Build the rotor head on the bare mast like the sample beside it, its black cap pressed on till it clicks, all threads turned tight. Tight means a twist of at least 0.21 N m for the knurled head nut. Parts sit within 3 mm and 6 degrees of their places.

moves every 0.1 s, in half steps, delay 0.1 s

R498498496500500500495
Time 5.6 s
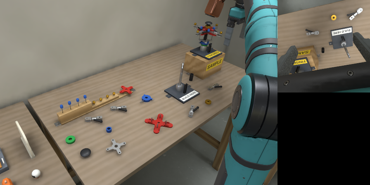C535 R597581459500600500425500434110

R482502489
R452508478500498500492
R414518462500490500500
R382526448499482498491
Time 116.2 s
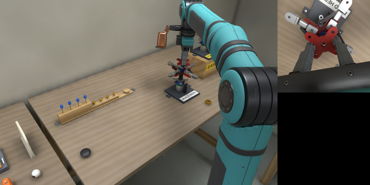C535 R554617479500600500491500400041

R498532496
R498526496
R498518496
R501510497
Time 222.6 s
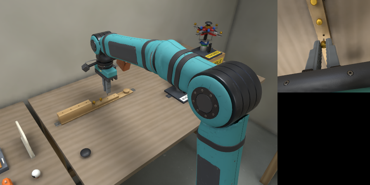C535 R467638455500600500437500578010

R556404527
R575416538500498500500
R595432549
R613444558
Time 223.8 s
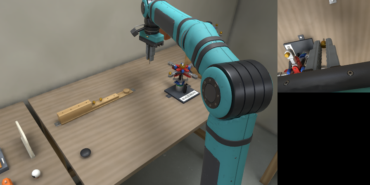C535 R521614484499600499434500575010

R613508558
R583514541
R547514520
R521508508
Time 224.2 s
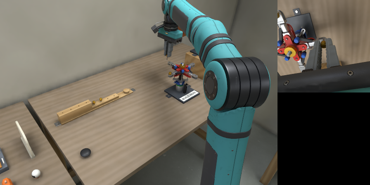C535 R539616494499600500434500575010

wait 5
R498496496
hold
hold
R498500496
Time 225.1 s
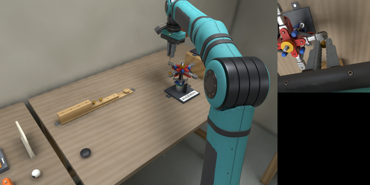C535 R541616495500600500434500575010

R498504496
hold
hold
R499498498
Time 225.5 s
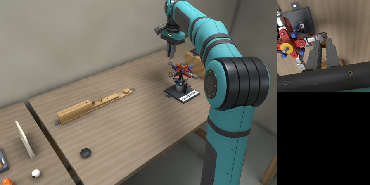C535 R540617495500600500434500575010

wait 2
R501508497
R500516496
R500526496
R499526498
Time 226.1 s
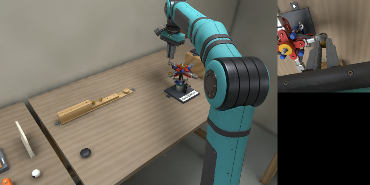C535 R541620494500600500434500575010

R499524498
R499518498
R501510497
hold
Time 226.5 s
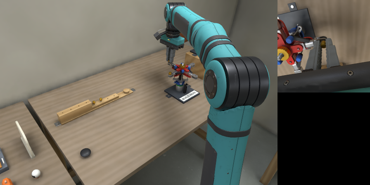C535 R540623495500600500434500575010

hold
R498498496
hold
hold
hold
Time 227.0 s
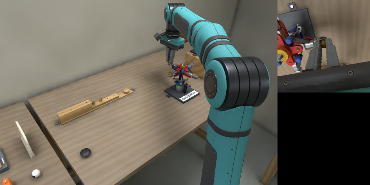C535 R540624495500600500434500575010

R501496497500500500510
hold
hold
R499498498
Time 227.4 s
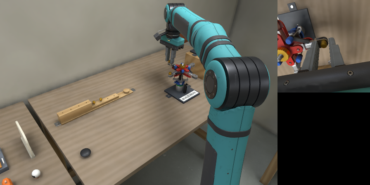C535 R541624495500600500434500575020

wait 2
R495478494
R486462489502500499504
R454458471
R418470452500500500504
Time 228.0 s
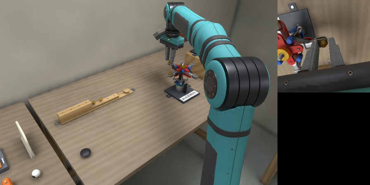C535 R539621494500600500434500575024

R385494432
R365510421500502500504
R357518414
R354524413500502500500
